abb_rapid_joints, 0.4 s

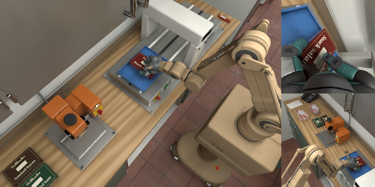R joints 83 42 160 -11 28 73, 87 -647 159, 1 -89 -46, -86 -24 45, 68, tips 0 -65 120, -2 -1 111, -57 33 120. Torso joints 168. Camera 653 -258 1125, -36 -26 -89, -64 77 3
MoveAbsJ [83.2,41.8,160.2,-11.3,27.8,72.6], vmax, fine, tool0;
g_MoveTo 68.2;
Set_thumb [0.0,-65.0,119.6];
Set_index [-2.4,-1.4,110.9];
Set_middle [-56.9,32.9,119.8];
Set_torso [168.4];

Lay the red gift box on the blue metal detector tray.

MoveAbsJ [83.1,43.5,161.5,-11.6,28.0,72.9], vmax, fine, tool0;
g_MoveTo 53.4;
Set_thumb [0.0,-61.7,119.6];
Set_index [-1.4,-1.4,111.9];
Set_middle [-51.8,30.8,119.8];
